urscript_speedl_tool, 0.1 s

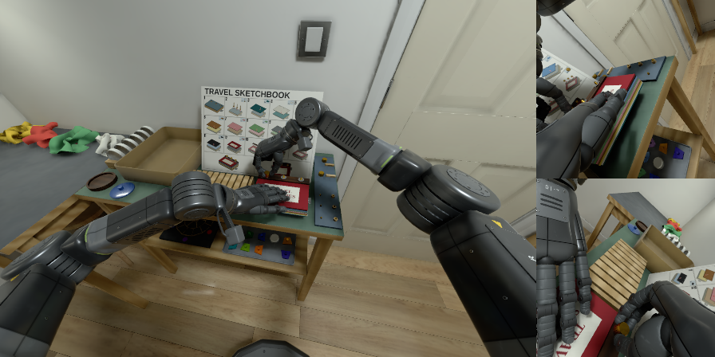R -6 379 432, -5 100 0, -99 -5 12, 9, tips 14 35 124, 24 60 125, 5 60 124, -10 40 63, -21 39 57. L -30 424 283, 9 99 8, -78 12 -62, 30, tips 56 -104 75, 27 -143 97, 4 -153 102, -18 -145 98, -40 -123 85. Base. Head 4 33. Camera 1256, -1 68 73, 100 1 0

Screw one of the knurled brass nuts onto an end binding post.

speedl(in_tool([0.000, 0.000, 0.000, 0.01, 0.01, 1.49]), a=5) # right
rq_move(255) # right
set_thumb([0.000, 0.000, 0.000]) # right
set_index([0.000, 0.000, 0.000]) # right
set_middle([0.000, 0.000, 0.000]) # right
set_ring([0.000, 0.000, 0.000]) # right
set_little([-0.002, 0.001, -0.011]) # right
speedl(in_tool([0.000, 0.000, 0.000, 0.00, 0.00, 0.00]), a=5) # left
rq_move(216) # left
set_thumb([0.000, 0.000, 0.000]) # left
set_index([0.000, 0.000, 0.000]) # left
set_middle([0.000, 0.000, 0.000]) # left
set_ring([0.000, 0.000, 0.000]) # left
set_little([0.000, 0.000, 0.000]) # left
set_base([0.000, 0.000, 0.00])
set_head([0.00, 0.00])
